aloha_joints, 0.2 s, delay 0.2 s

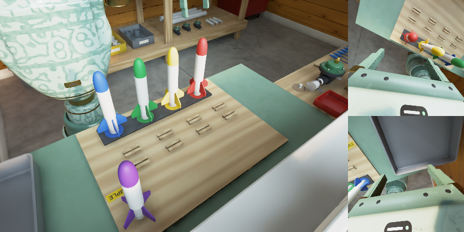R joints 114 51 -101 106 -114 107 -161, 478 -254 249, 0 0 -100, 0 -100 0, 110. L joints 90 118 -49 133 157 -130 89, 238 471 358, 18 8 -98, 40 -92 0, 110. Torso joints 308. Base. Camera 910 68 620, -63 30 -71, 43 90 1
[1.575, 2.067, -0.849, 2.321, 2.734, -2.270, 1.558, 1.00, 1.993, 0.896, -1.771, 1.846, -1.997, 1.873, -2.809, 1.00, 0.308, 0.000, 0.000, 0.000]

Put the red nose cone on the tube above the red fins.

done
